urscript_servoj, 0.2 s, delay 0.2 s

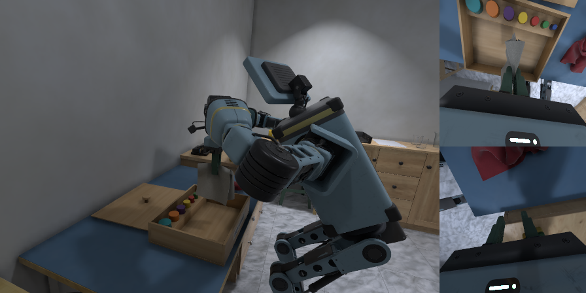R joints 127 35 -82 122 97 -97 -4, 412 -115 124, 0 -1 -100, 100 3 0, 36. L joints 145 75 -85 128 110 -105 56, 374 337 204, 1 -1 -100, 0 -100 1, 5. Torso joints 299. Base. Camera 141 978 462, 32 -91 -25, -94 -34 5
servoj([2.2100, 0.6071, -1.4293, 2.1316, 1.6921, -1.6976, -0.0709]) # right
rq_move(172) # right
servoj([2.5305, 1.3107, -1.4851, 2.2387, 1.9257, -1.8406, 0.9777]) # left
rq_move(244) # left
set_torso([0.299])
set_base([0.000, 0.000, 0.0000])

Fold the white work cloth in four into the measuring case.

servoj([2.2106, 0.6063, -1.4295, 2.1316, 1.6924, -1.6986, -0.0701]) # right
servoj([2.5304, 1.3395, -1.4787, 2.2473, 1.9281, -1.8562, 0.9591]) # left
rq_move(239) # left
set_base([0.000, 0.000, -0.0001])
